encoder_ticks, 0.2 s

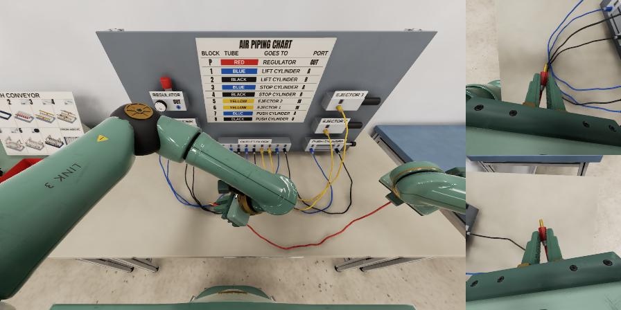R joints 64 87 -82 129 69 -109 -27, 372 -510 959, 27 -61 -74, -92 -39 -2, 12. L joints 95 -9 -114 100 139 -140 55, 347 40 942, 23 63 -74, 94 -34 1, 12. Torso joints 350. Base. Head 0 47. Camera 141 0 1386, 68 0 -73, 0 -100 0
2773,3038,1119,3512,2834,805,1741,12,3132,1948,755,3188,3628,451,2674,12,350,0,0,2048,2049,2584

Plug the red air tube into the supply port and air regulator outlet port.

2807,2989,1146,3569,2913,692,1773,0,3197,1975,755,3242,3607,480,2591,0,350,0,0,2048,2049,2583
